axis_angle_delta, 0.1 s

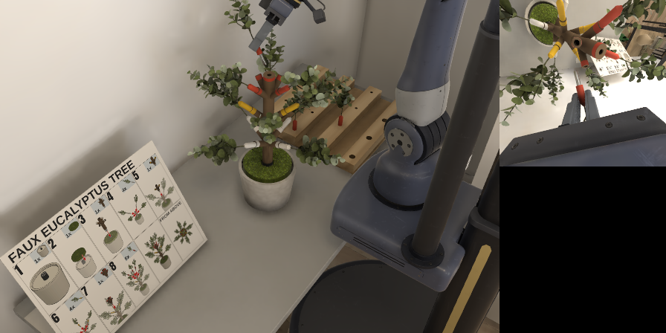R 459 52 433, 28 58 -77, -45 78 42, 11. Base. Camera -218 965 1173, 43 -56 -71, -80 -60 -1

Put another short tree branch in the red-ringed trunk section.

position: 0.3 2.6 -0.3; rotation: 0.08 0.82 -0.57 0.9; gripper: 0.0
base: 0.0 0.0 0.0
